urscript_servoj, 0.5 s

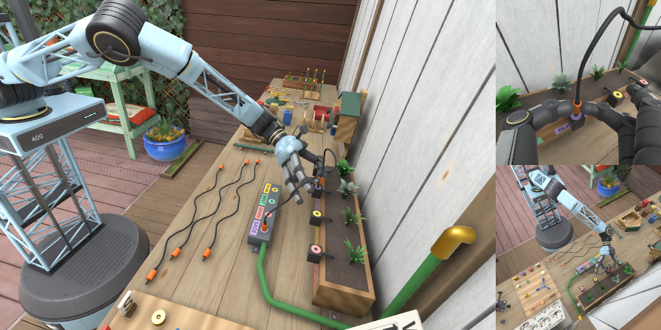R joints 0 65 31 73 58 -58 31, 1072 126 146, 82 -42 -38, -45 -89 1, 8, tips 0 -19 158, 30 93 177, 0 13 160, -30 94 177. Torso joints 542. Camera 1020 -504 586, -23 79 -56, 95 31 5
servoj([0.0036, 1.1354, 0.5452, 1.2731, 1.0090, -1.0084, 0.5465])
rq_move(241)
set_thumb([0.000, -0.019, 0.158])
set_index([0.030, 0.093, 0.177])
set_middle([0.000, 0.013, 0.160])
set_ring([-0.030, 0.094, 0.177])
set_torso([0.542])

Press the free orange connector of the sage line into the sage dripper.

servoj([0.0018, 1.1430, 0.5426, 1.2718, 1.0033, -1.0091, 0.5545])
rq_move(255)
set_thumb([0.000, -0.009, 0.152])
set_index([0.030, 0.093, 0.176])
set_middle([0.000, -0.003, 0.150])
